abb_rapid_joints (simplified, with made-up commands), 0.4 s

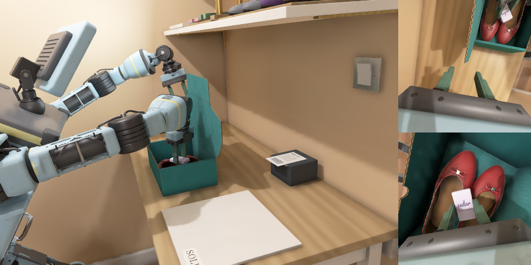R joints 132 -3 -97 52 -71 87 -74, 589 54 65, -9 11 -99, 78 62 -1, 39. L joints 146 34 -94 51 -71 94 -71, 674 302 244, 20 -24 -95, -98 0 -20, 48. Torso joints 311. Base. Camera 374 -1034 504, 25 92 -30, 95 -29 -9
T_ROB_R: MoveAbsJ [131.5,-3.3,-96.6,52.0,-71.1,87.5,-73.9], v10, fine, tool0;
T_ROB_R: g_MoveTo 39.4;
T_ROB_L: MoveAbsJ [146.3,34.1,-93.7,51.4,-71.1,93.7,-71.4], v10, fine, tool0;
T_ROB_L: g_MoveTo 47.8;
Set_torso [310.7];
Set_base [0.0,0.0,0.0];

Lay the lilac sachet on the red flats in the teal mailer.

T_ROB_R: MoveAbsJ [130.8,-3.3,-96.9,52.1,-71.6,86.8,-74.0], v30, fine, tool0;
T_ROB_R: g_MoveTo 60.4;
T_ROB_L: MoveAbsJ [146.3,34.1,-93.7,51.3,-71.1,93.7,-71.4], v10, fine, tool0;
Set_base [-0.1,-0.2,0.0];
